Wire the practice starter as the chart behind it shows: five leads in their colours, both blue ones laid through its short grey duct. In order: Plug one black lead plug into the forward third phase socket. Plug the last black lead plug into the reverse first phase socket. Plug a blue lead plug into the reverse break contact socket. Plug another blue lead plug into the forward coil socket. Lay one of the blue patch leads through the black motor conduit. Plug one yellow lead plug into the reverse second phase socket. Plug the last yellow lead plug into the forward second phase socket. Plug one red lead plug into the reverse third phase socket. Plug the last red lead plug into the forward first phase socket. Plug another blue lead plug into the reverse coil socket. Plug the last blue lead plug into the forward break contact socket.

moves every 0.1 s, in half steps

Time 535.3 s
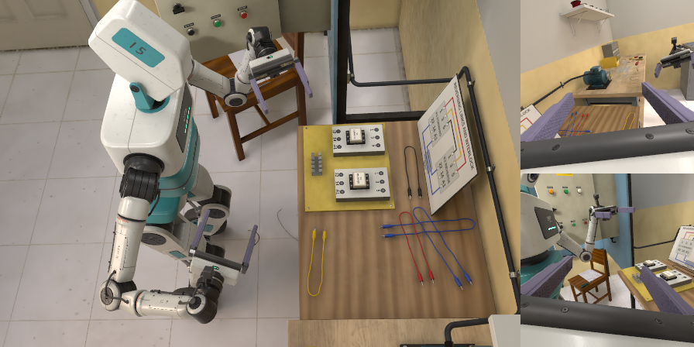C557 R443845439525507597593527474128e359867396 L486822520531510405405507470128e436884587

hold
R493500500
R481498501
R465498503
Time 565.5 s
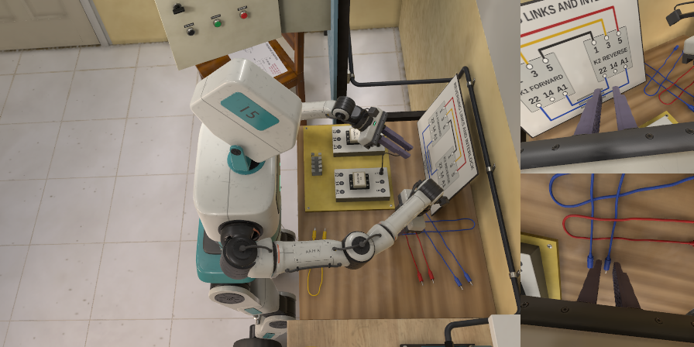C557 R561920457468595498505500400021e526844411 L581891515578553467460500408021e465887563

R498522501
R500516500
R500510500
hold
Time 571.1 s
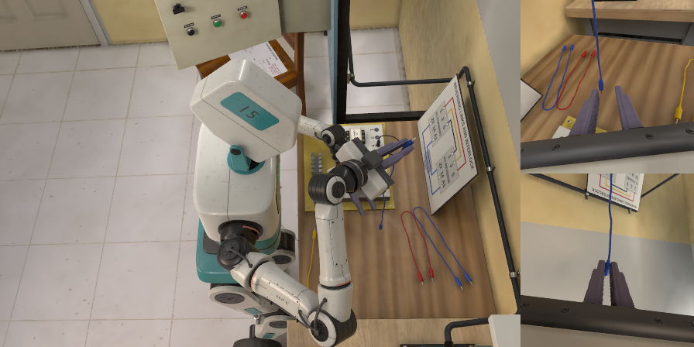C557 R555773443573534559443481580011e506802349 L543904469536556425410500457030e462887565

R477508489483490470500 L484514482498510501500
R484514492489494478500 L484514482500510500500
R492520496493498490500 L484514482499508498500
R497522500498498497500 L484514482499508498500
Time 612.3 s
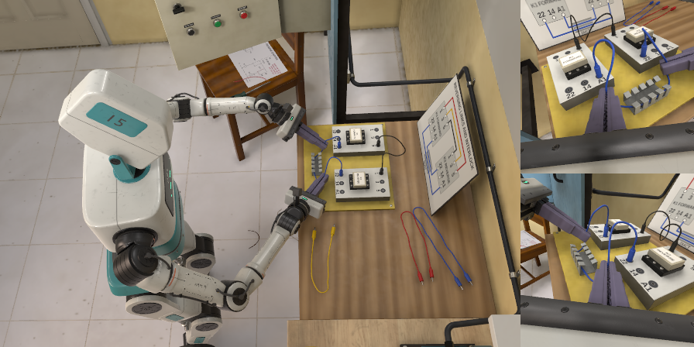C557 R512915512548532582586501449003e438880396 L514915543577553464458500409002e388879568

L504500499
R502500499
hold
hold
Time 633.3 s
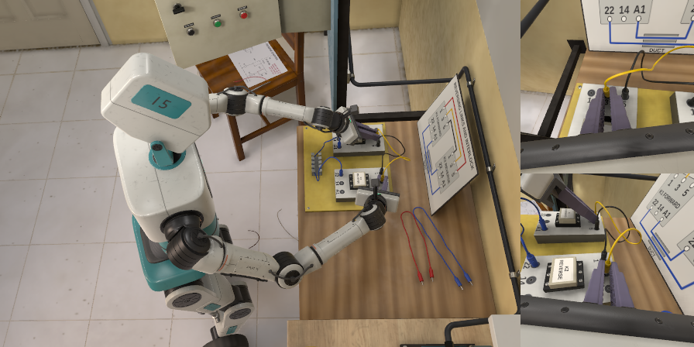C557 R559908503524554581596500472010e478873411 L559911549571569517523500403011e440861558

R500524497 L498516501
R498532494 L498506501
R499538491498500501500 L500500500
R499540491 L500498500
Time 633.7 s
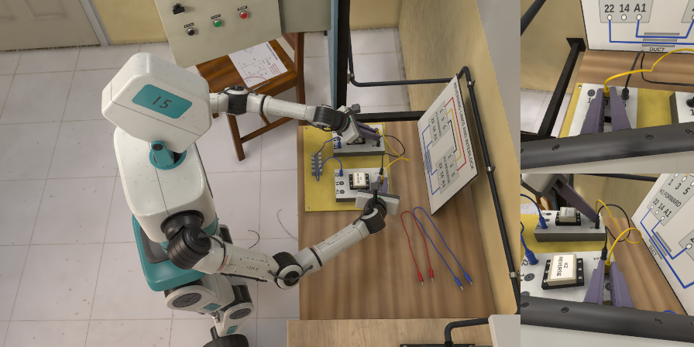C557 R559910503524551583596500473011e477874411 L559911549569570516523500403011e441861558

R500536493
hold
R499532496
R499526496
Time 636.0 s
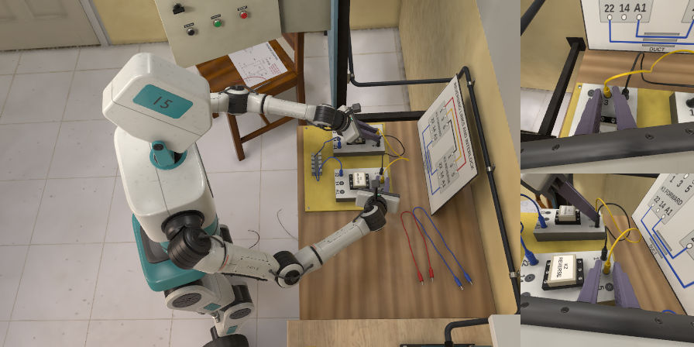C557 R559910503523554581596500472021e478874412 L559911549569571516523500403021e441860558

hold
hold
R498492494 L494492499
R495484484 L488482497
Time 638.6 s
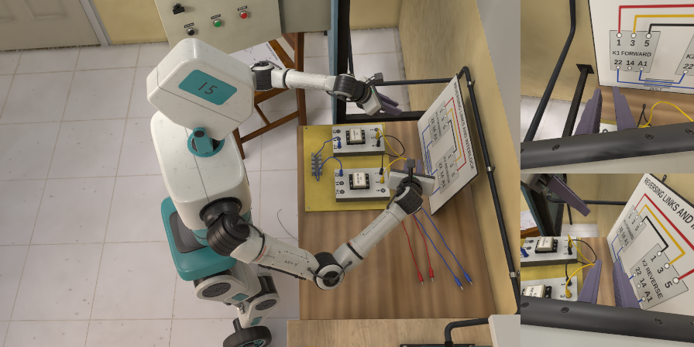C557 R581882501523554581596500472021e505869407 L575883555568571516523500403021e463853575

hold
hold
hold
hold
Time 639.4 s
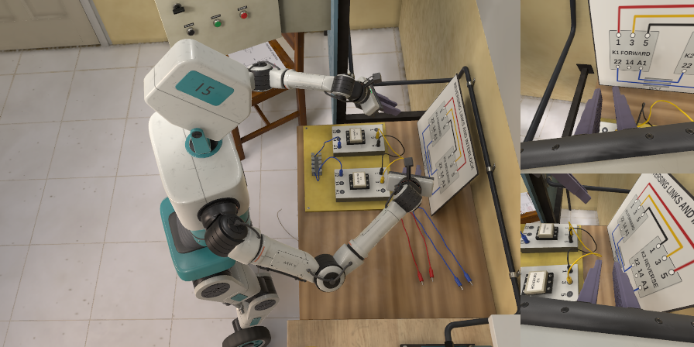C557 R580883494523566572596494474021e507865404 L574883555569571516523500403021e462853575

R500522388430492496500
R500528374422490498500
R499536367420488502500e526446506
R498540368422488505500
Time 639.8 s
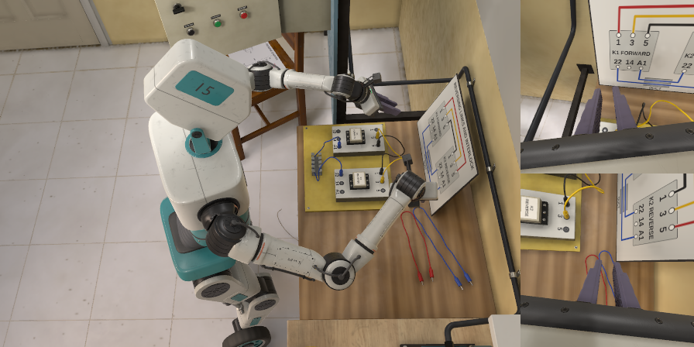C557 R580889467522594527597480488021e513852401 L574883555569571516524500403021e462853575

R496544372423486509500
R496548372425486513500
R497552381429486515500e513476525
R497556391436488517500e513474528
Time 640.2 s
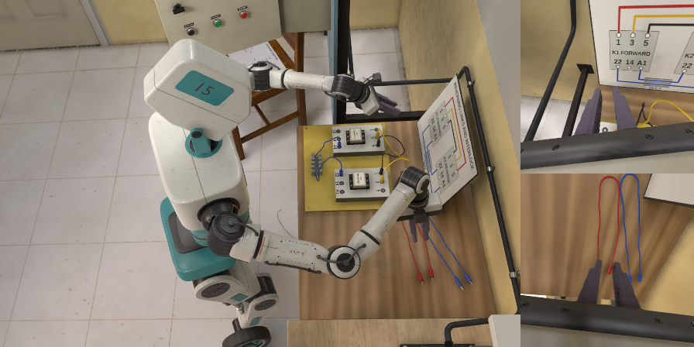C557 R580899439515595474599487509021e517845405 L574883555569571517524500403021e462853575

R497550411449492515500e510486530
R497544438463494510500e504502529
R497534465478496507500
R499522486
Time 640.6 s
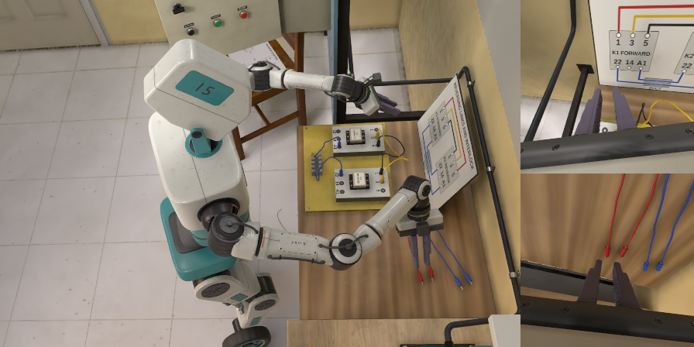C557 R579909424509584447599500515021e517844410 L574883555569571516524500403021e462853575

R499510496498500501500
hold
hold
hold
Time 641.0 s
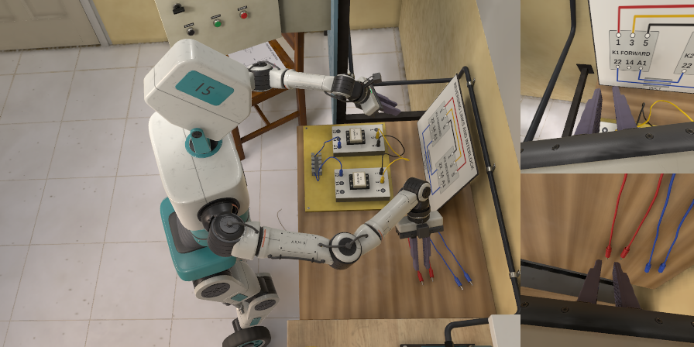C557 R579910423508584446599500516021e517845411 L574883555569571516523500403021e462853575

hold
R502506499
R502516496
R501528492500498500500
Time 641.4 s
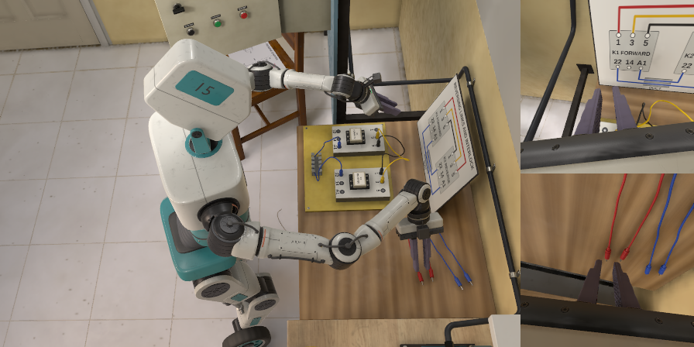C557 R580912423508584446599500516021e517845411 L574883555569571516523500403021e462853575

R501536487
R501536487
R500532493
R500526497
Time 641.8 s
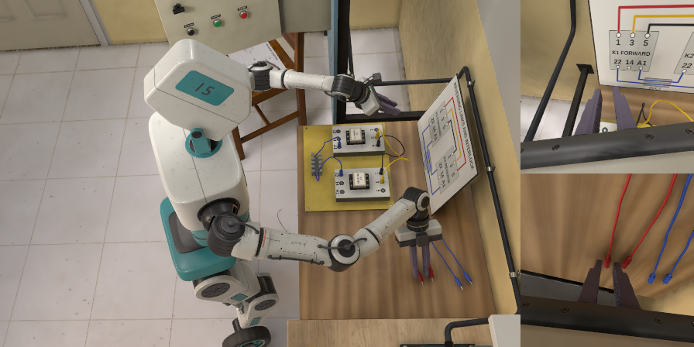C557 R580920421509584446599500516021e516848411 L574883555569571516523500403021e462853575

R500522497
R502516499
R500510500
hold
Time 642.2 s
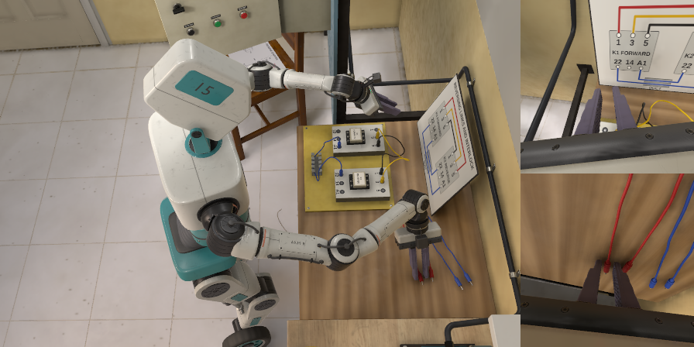C557 R580922420509584446599500516021e516850412 L574882555569571516523500403021e462853575

hold
R500506500500498500479
hold
hold
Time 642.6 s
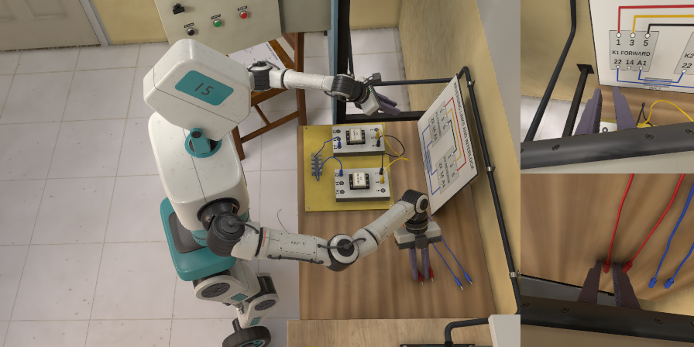C557 R580922420509584446599500517022e516850412 L574883555569571516523500403021e462853575

hold
hold
hold
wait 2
R500496500 L499500496500502500509
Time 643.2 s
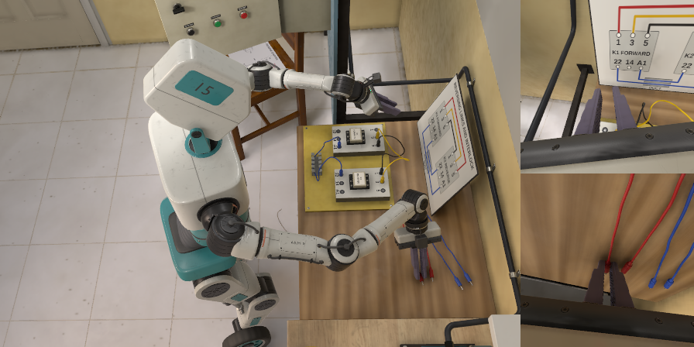C557 R580922421509584446599500517010e516850412 L574883555569571516523500403021e462853575

R502482499 L495500489
R506454495502496499500 L489500481501504502500
R512428493503488498500 L484500472501506502500
R522404486506478498500 L481502464498508501500
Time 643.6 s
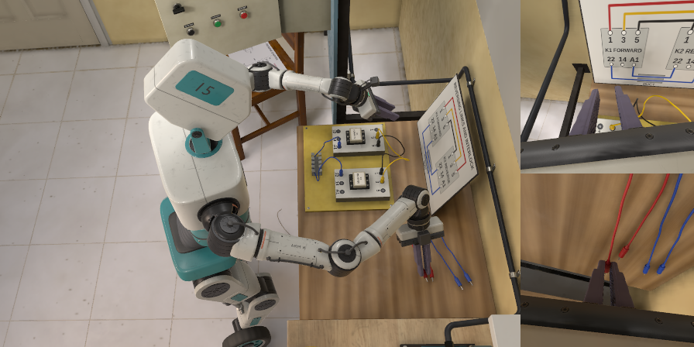C557 R582910420514585449597498524010e517846406 L572882550569571514520500402030e462854575

R531386482508468497500 L477504462500510503500
R537374480506462495500e494450435 L476502460500510503500
R542370479505458494500 L477502458500510503500
R545368480505456494500 L477504458501510502500
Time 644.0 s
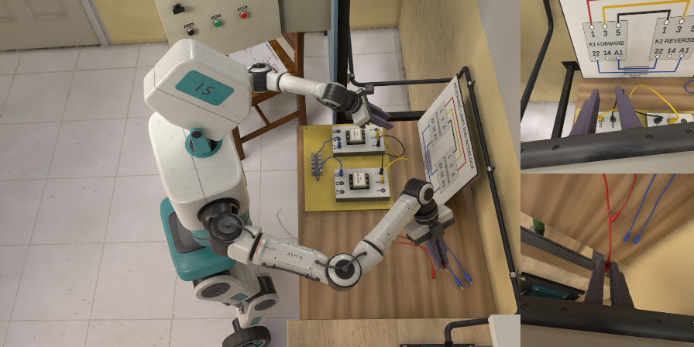C557 R591882415532586460585492552010e516834392 L566883541568573509512500401030e461855575

R543368484504454492500 L477504458501510502500
R537366490502456489500 L478504459498510501500
R534368495501456487500 L478506459498512501500
R527372503499456486500 L476506460500510503500
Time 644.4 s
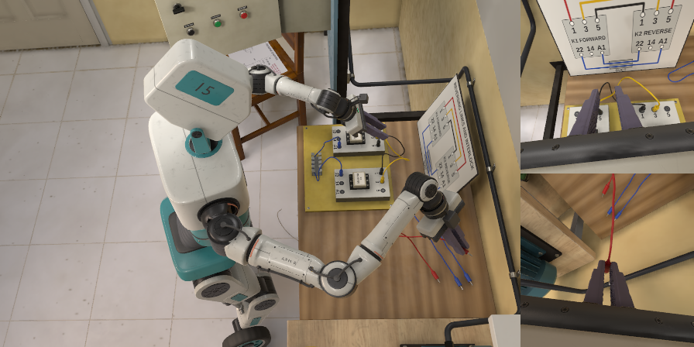C557 R599853413550583476562485577011e513822382 L561884531568573503504500400030e460857575

R520378510499456486500 L476506460501510502500
R513390515495458484500 L478506459500510500500
R509404519494458482500 L478508459498510501500
R507418520493458480500 L478508459500510503500
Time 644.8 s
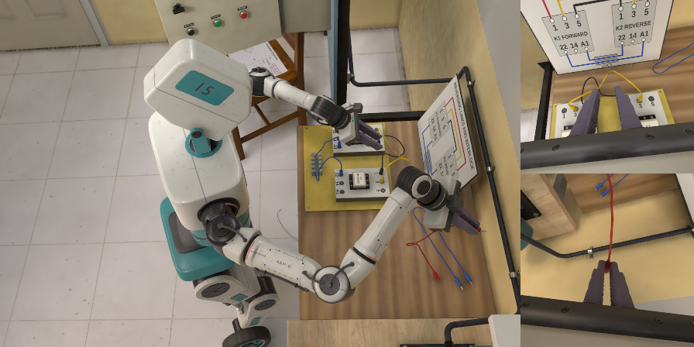C557 R601829417566575493531482593011e510815377 L556886522568574498497500400030e459858574

R506426518493460480500 L478508459501510502500
R504428522492460479500 L478510459500510500500
R501428522491462477500 L477512462500510500500
R497426520490464475500 L479510461498510501500
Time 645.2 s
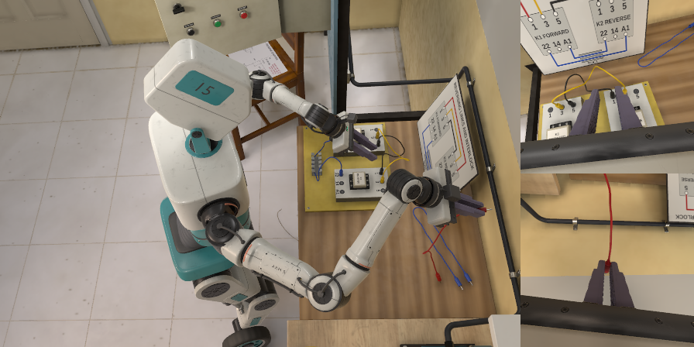C557 R602813421577563509499486599011e506814372 L552888513567574493489501401030e459860573

R494428519488464474500 L478510459498510501500
R490434520490466475500 L477512458500510500500
R482442523491470477500 L476514460500510500500
R472458526493478480500 L477512462500510500500
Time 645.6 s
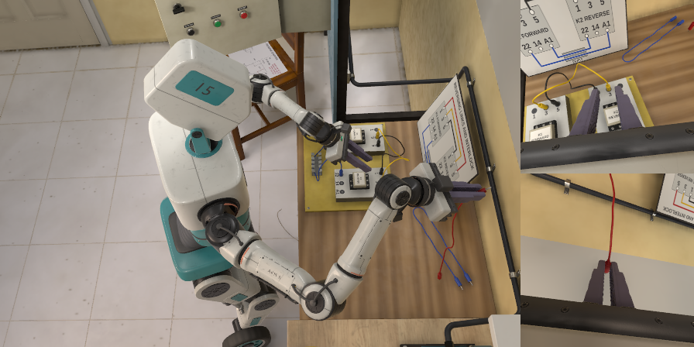C557 R598799426584549524474496596011e503813367 L546890504566574488481500402030e459863571

R461474531495486486500 L477512462500510500500
R453488534497492492500 L479514461500510500500
R449496535 L479514461500510500500
R448500533500498500500 L479514461500510500500
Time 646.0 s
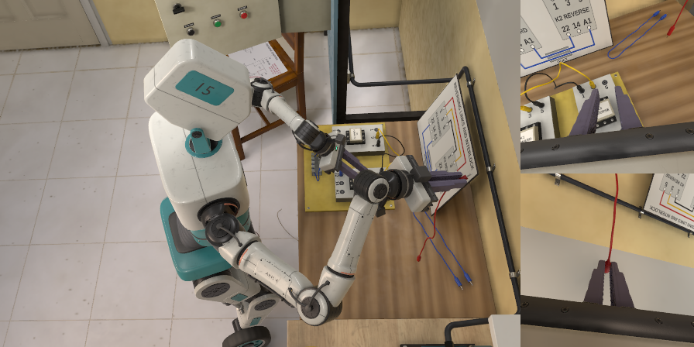C557 R587796433585545528469500595010e500814364 L542893496565574483474500403030e459865568

R449500535 L477516462498510501500
R449500535 L477516462498510501500
R447500536 L477516462500510500500
R448502533 L477518462499510498500
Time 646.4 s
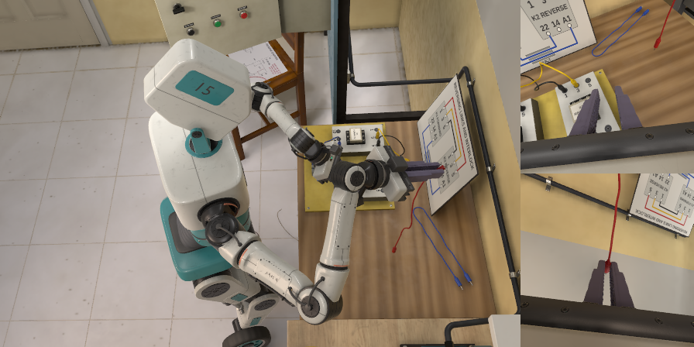C557 R576796441585545528468500595010e500812365 L537897487564574477467500406030e459867566

R448502533 L477518462499508498500
R448500533 L480518463500508500500
R448500533 L480516463500510500500
R452504533 L478518464499510498500
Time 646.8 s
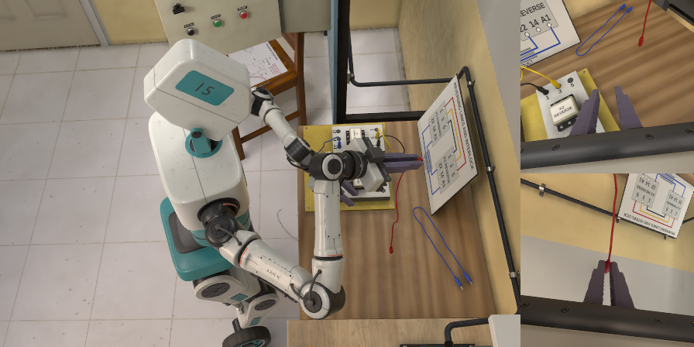C557 R564797448585545528468500595010e502810367 L532901479562573473460500408030e459870563

R455508530 L478520464499510498500
R465514523 L478520464500510500500
R476520515 L478520464500508500500
R489524508 L478520464499508498500
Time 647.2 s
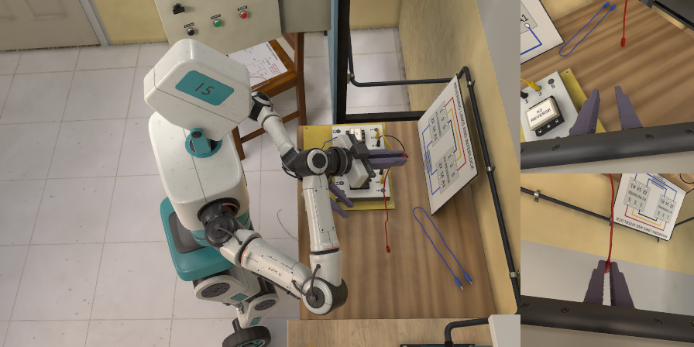C557 R557800452585545528468500595010e504809370 L528906470561573468454500411030e458873559

R498522504 L478522464499508498500
R500518500 L482518469499508498500
R502514499 L484516472500508500500
R500508500 L489512481500506500500
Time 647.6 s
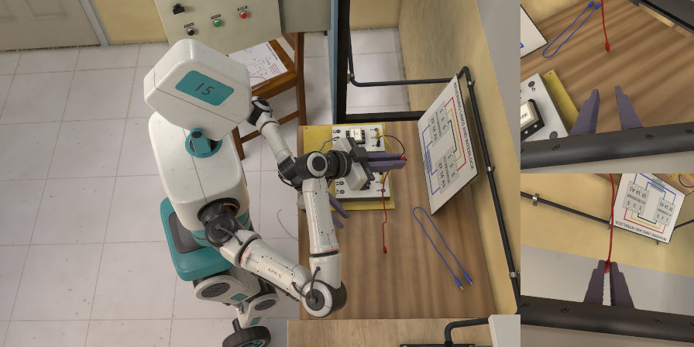C557 R557804453585545529468500595010e503811369 L524909464559572465449500414030e457875556

R500504500 L495506489
L496502495
hold
R500500500
L500500500
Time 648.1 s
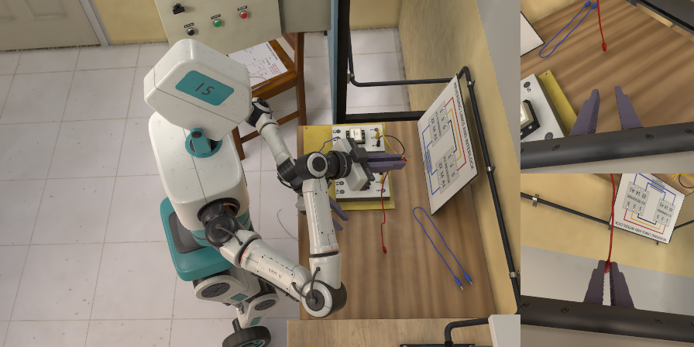C557 R557804453584545529468500595010e503811368 L523910463559572464448500414030e457876556

L502500499
L511502495499504496500
L523506488497508492500
L543510478496514488500
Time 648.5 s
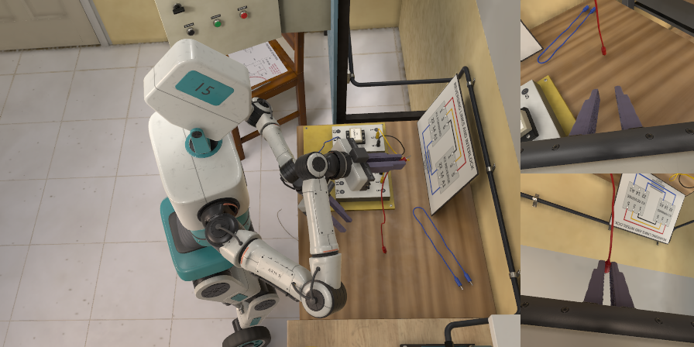C557 R557804453585545528468500595010e503811368 L527911461560569461445501417030e457876556

L560512466493520483500
L568516460492522479500
L569518462492522479500
L564514463494520482500
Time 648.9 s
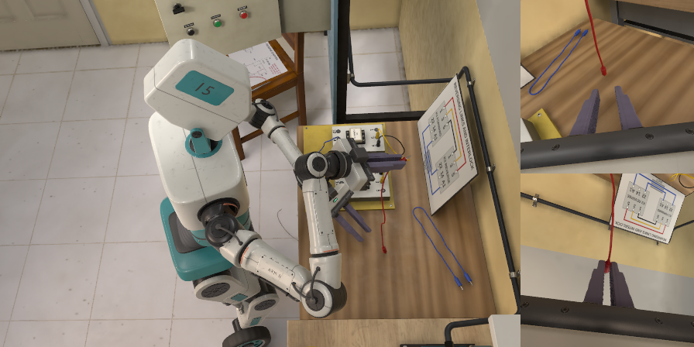C557 R557804453585545528468500595010e503811368 L542915453562558448432506427030e460874553

L556512464494516485500e528478474
L542510469496510491500e524482472
L531508475
L524508475499502498500
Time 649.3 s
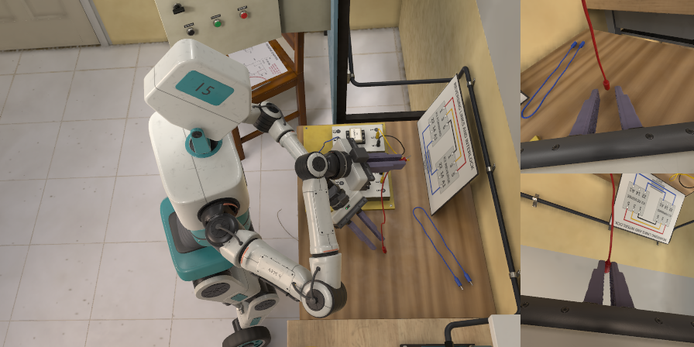C557 R557804453585545528468500595010e503811368 L551917446562553442428508431030e465871546

L521506477
L515504484
L510502490
L505502496
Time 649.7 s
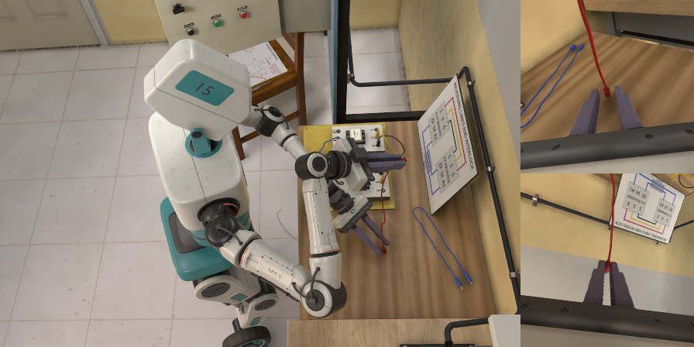C557 R557804453585545529468500595010e503811368 L554918443562553442428509431030e467869541

hold
hold
hold
L500500500500500500470
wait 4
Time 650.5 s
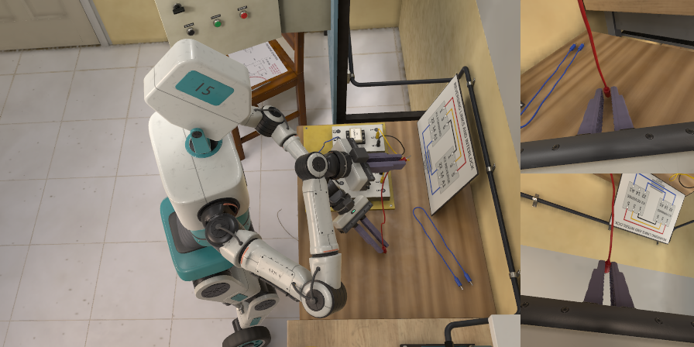C557 R557804453585545529468500595010e503811368 L554918443562553442428509431011e467869541

hold
hold
hold
R501504504507500502500 L500490503
R503512510516502508500 L501476509501498502500
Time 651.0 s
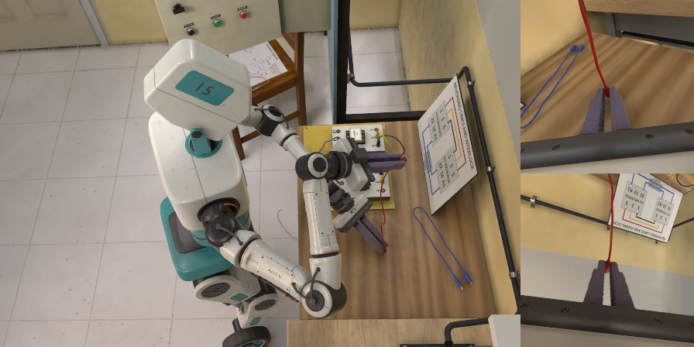C557 R557805453584545530468496595010e503812368 L554916443562553442428509431011e467869541

R504524519527504517500 L504460526501494504500
R507534527539506526500 L506446545502488506500
R509542536551508532500 L508440566501484509500
R508548539555510539500 L513436582501480509500e504470554
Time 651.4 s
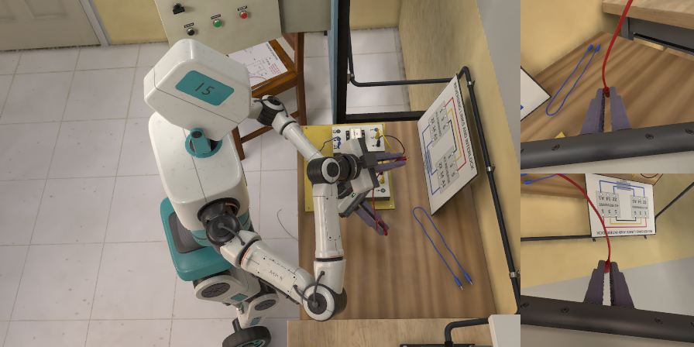C557 R559813460575552541479460589010e503816368 L555904455565557449435506424011e468866549

R508554539555512542500 L514436591501476512500e504466556
R509556540552514544500 L512440595501476512500e501468552
R509558540551514547500 L513446599503476510500e497470550
R508560539548514549500 L514448601503474510500e496470545
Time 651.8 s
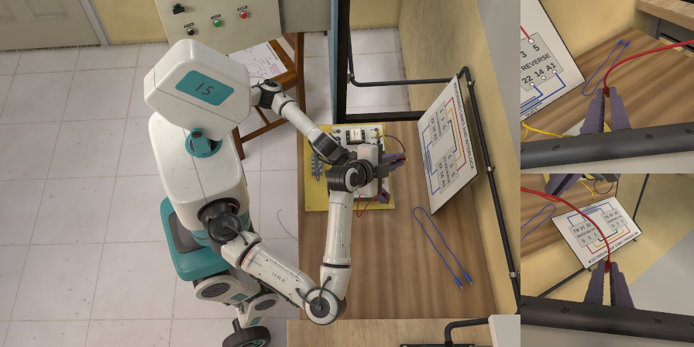C557 R561826469561557556508426566010e504824368 L558891477568563462450502413011e468859561

R509564536545514551500 L515452603500472510500e495470544
R508566539544514554500 L515456605501470509500
R507570540540516555500 L513462609501470509500
R507572537537516557500 L514468611500470507500
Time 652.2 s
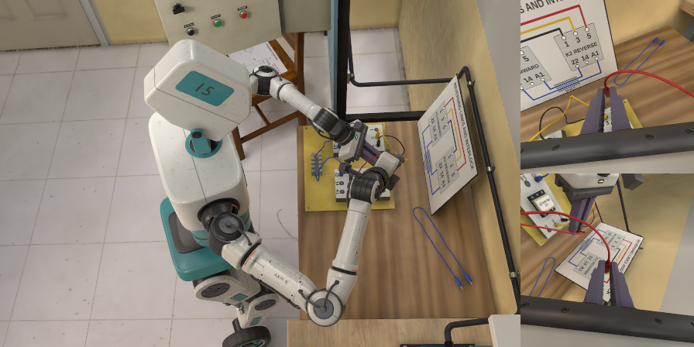C557 R562841477543559568548421538010e504832369 L560882501570567478471499404011e466853570

R507574537534516560500 L514474611500470507500
R508576539532516561500 L515478613502470506500
R507578537528516562500 L515486615502468506500
R506582535523516562500e511534532 L513492617501468504500
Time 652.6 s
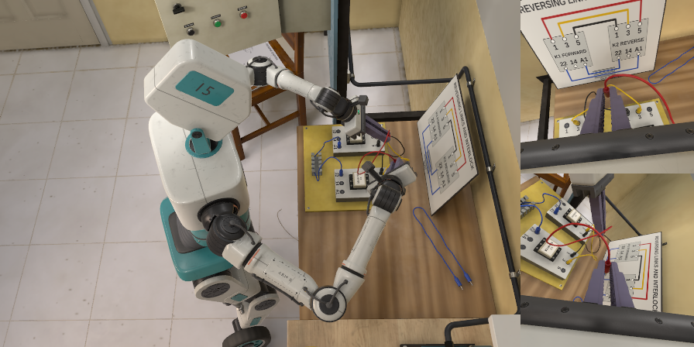C557 R564858486523558578584448514010e506841374 L563878526570571495494499400011e462849577

R506584535520516565500 L513496617501468502500
R506586535517516564500 L512504615501468502500
R502588530513512555500 L508518603501470502500
R497588522509510543500 L505532588501476502500
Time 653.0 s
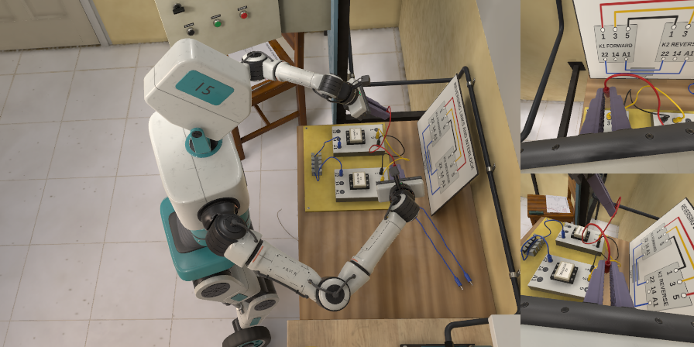C557 R565877493505556583600490501010e508850384 L565880550569572511517499401011e458848582

R488584514504508526500 L494548564502482499500
R481582509502504513500 L484564536502490499500
R480578503 L480574517
R483570500 L481576504500498500500
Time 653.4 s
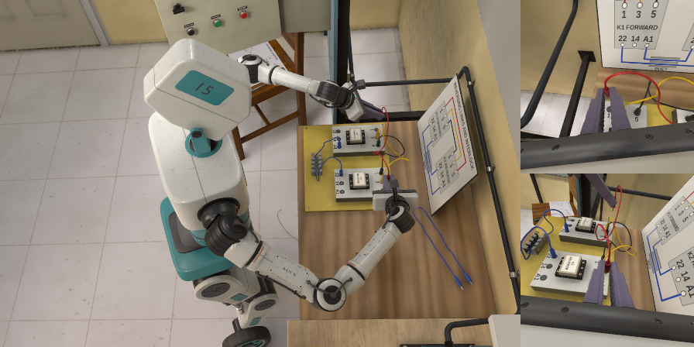C557 R561895494502555584600500498010e505858386 L562895557568572516523500403011e453853585

R487556499 L484566499
R493544500 L490550500e488516501
R497528500 L496530501
R499514498 L498516501
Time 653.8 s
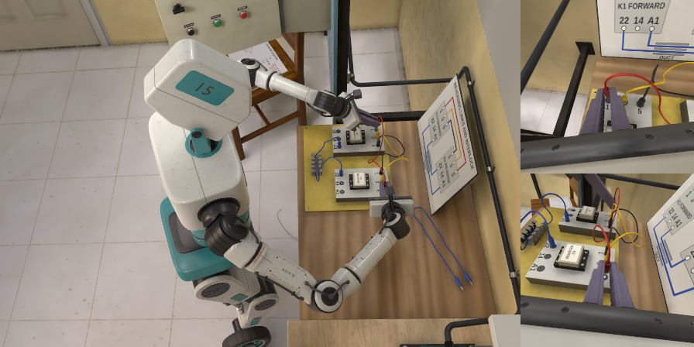C557 R559904494502555584600500498010e503862387 L560904557568572517524500403011e450858585

R500504500
hold
hold
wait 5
R500502500 L499502498
